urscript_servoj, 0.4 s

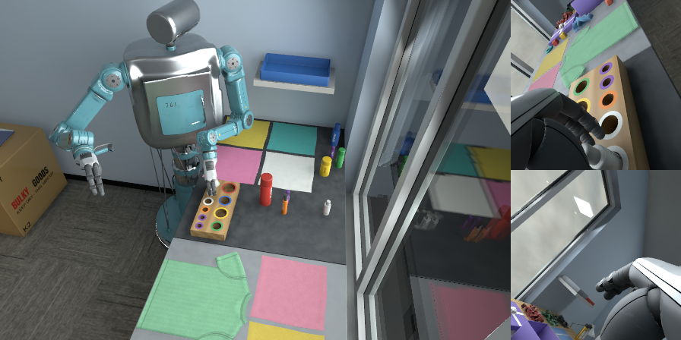R joints 14 50 2 122 26 -40 29, 558 -350 383, 74 7 -67, 66 6 74, 96, tips 15 -12 123, 21 106 124, 4 106 125. L joints 8 12 -50 116 -16 -80 44, 362 39 67, 3 0 -100, -99 12 -3, 40, tips 15 -19 124, 22 -74 126, 4 -74 125. Torso joints 357. Base. Camera 1444 -196 1193, -68 28 -68, 36 93 2
servoj([0.2488, 0.8668, 0.0402, 2.1285, 0.4496, -0.7007, 0.4997]) # right
rq_move(0) # right
set_thumb([0.015, -0.012, 0.123]) # right
set_index([0.021, 0.106, 0.124]) # right
set_middle([0.004, 0.106, 0.125]) # right
servoj([0.1453, 0.2167, -0.8659, 2.0236, -0.2819, -1.4042, 0.7701]) # left
rq_move(149) # left
set_thumb([0.015, -0.019, 0.124]) # left
set_index([0.022, -0.074, 0.126]) # left
set_middle([0.004, -0.074, 0.125]) # left
set_torso([0.357])
set_base([0.000, 0.000, 0.0000])

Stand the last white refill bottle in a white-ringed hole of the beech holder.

servoj([0.1623, 0.2046, -0.8545, 2.0885, -0.2663, -1.4823, 0.7365]) # left
rq_move(132) # left
set_thumb([0.015, -0.016, 0.124]) # left
set_index([0.022, -0.077, 0.126]) # left
set_middle([0.005, -0.078, 0.125]) # left
